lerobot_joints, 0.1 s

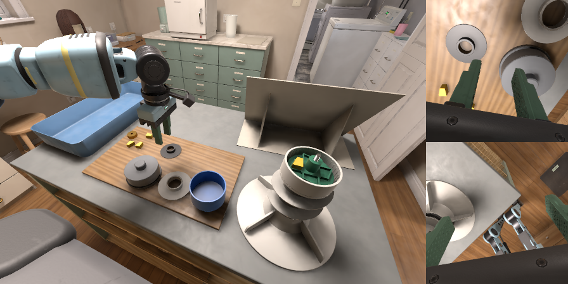R joints 155 61 -95 106 -66 110 -97, 438 -332 308, 0 0 -100, -57 -82 0, 110. L joints 142 53 -111 100 100 -88 -43, 518 327 137, -2 7 -100, -100 -6 1, 38. Torso joints 365. Base. Head 23 42. Camera 206 32 473, 69 28 -67, 38 -92 0
{"right_j1.pos": 154.6, "right_j2.pos": 60.6, "right_j3.pos": -94.6, "right_j4.pos": 105.6, "right_j5.pos": -66.1, "right_j6.pos": 109.7, "right_j7.pos": -96.6, "right_grip.pos": 100, "left_j1.pos": 142.0, "left_j2.pos": 53.5, "left_j3.pos": -111.3, "left_j4.pos": 100.2, "left_j5.pos": 99.9, "left_j6.pos": -88.0, "left_j7.pos": -42.7, "left_grip.pos": 35, "t1.pos": 364.9, "forward.pos": 0.0, "left.pos": 0.0, "turn_left.pos": 0.0, "pan.pos": 22.5, "tilt.pos": 42.0}

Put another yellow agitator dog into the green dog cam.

{"right_j1.pos": 154.5, "right_j2.pos": 60.7, "right_j3.pos": -94.7, "right_j4.pos": 105.7, "right_j5.pos": -66.2, "right_j6.pos": 109.5, "right_j7.pos": -96.6, "right_grip.pos": 100, "left_j1.pos": 140.1, "left_j2.pos": 59.7, "left_j3.pos": -112.7, "left_j4.pos": 96.0, "left_j5.pos": 97.5, "left_j6.pos": -85.7, "left_j7.pos": -52.2, "left_grip.pos": 35, "t1.pos": 366.0, "forward.pos": -0.1, "left.pos": 0.1, "turn_left.pos": 0.0, "pan.pos": 22.5, "tilt.pos": 42.0}
